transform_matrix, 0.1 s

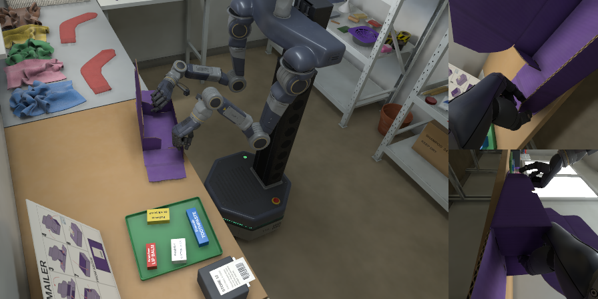R 524 -138 41, 86 10 -51, 11 92 36, 0, tips 16 47 121, 23 60 122, 6 44 75, -10 40 66, -21 39 60. L 494 148 59, 5 23 -97, -98 22 0, 4, tips 15 -32 124, 16 -60 126, 6 -44 74, -10 -40 66, -22 -39 59. Base. Camera 884 1059 1087, -38 -59 -72, -89 45 10
right matrix: -0.507 0.110 0.855 0.524 0.367 0.925 0.099 -0.138 -0.780 0.364 -0.509 0.041; gripper: 0.000; thumb: 0.016 0.047 0.121; index: 0.023 0.060 0.122; middle: 0.006 0.044 0.075; ring: -0.010 0.040 0.066; little: -0.021 0.039 0.060
left matrix: -0.211 -0.976 0.049 0.494 -0.949 0.217 0.229 0.148 -0.234 0.002 -0.972 0.059; gripper: 0.004; thumb: 0.015 -0.032 0.124; index: 0.016 -0.060 0.126; middle: 0.006 -0.044 0.074; ring: -0.010 -0.040 0.066; little: -0.022 -0.039 0.059
base: 0.000 0.000 0.000

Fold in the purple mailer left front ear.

right matrix: -0.500 0.100 0.860 0.524 0.361 0.927 0.102 -0.137 -0.787 0.361 -0.500 0.035; thumb: 0.020 0.065 0.111; index: 0.020 0.042 0.113; middle: 0.007 0.044 0.075; little: -0.022 0.040 0.059
left matrix: -0.212 -0.976 0.048 0.494 -0.949 0.217 0.228 0.148 -0.233 0.003 -0.972 0.058; gripper: 0.000; thumb: 0.015 -0.035 0.124; index: 0.017 -0.055 0.126; middle: 0.006 -0.044 0.073; little: -0.021 -0.039 0.059
